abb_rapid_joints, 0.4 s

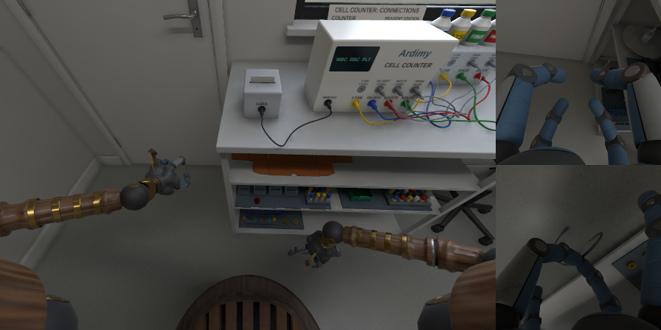R joints 74 63 -141 108 41 -58 63, 395 -321 236, 0 0 -100, 100 -2 0, 0, tips 0 -7 164, 116 0 177, 0 10 164, -116 0 177. L joints 77 81 -127 130 -4 -49 -124, 651 307 573, 82 -12 -56, 39 -61 69, 55, tips 0 37 179, 38 0 179, 0 -38 179, -38 0 179. Torso joints 15. Base. Head 0 50. Camera 111 0 1255, 64 0 -77, 0 -100 0
T_ROB_R: MoveAbsJ [74.4,63.1,-141.3,108.1,40.5,-58.2,63.0], vmax, fine, tool0;
T_ROB_R: g_MoveTo 0.0;
T_ROB_R: Set_thumb [0.0,-6.8,164.4];
T_ROB_R: Set_index [115.6,0.2,177.1];
T_ROB_R: Set_middle [0.1,9.7,164.4];
T_ROB_R: Set_ring [-115.6,0.0,176.9];
T_ROB_L: MoveAbsJ [76.9,81.2,-126.7,130.4,-4.2,-49.3,-124.4], vmax, fine, tool0;
T_ROB_L: g_MoveTo 55.3;
T_ROB_L: Set_thumb [0.0,37.4,178.7];
T_ROB_L: Set_index [37.5,0.0,178.6];
T_ROB_L: Set_middle [0.0,-37.6,178.6];
T_ROB_L: Set_ring [-38.1,0.4,178.7];
Set_torso [15.0];
Set_base [0.0,0.0,0.0];
Set_head [0.1,50.1];

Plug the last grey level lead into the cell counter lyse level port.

T_ROB_R: MoveAbsJ [76.3,66.6,-140.6,112.2,42.8,-59.4,62.4], vmax, fine, tool0;
T_ROB_R: g_MoveTo 0.4;
T_ROB_R: Set_thumb [0.0,-0.7,159.6];
T_ROB_R: Set_index [115.4,0.2,176.6];
T_ROB_R: Set_middle [0.0,1.0,157.6];
T_ROB_R: Set_ring [-115.2,0.0,177.1];
T_ROB_L: MoveAbsJ [76.9,81.2,-126.7,130.4,-4.1,-49.4,-124.4], vmax, fine, tool0;
T_ROB_L: g_MoveTo 55.0;
T_ROB_L: Set_thumb [0.0,37.5,178.7];
T_ROB_L: Set_index [37.8,0.1,178.5];
T_ROB_L: Set_middle [0.0,-37.0,178.8];
T_ROB_L: Set_ring [-37.8,0.4,178.6];
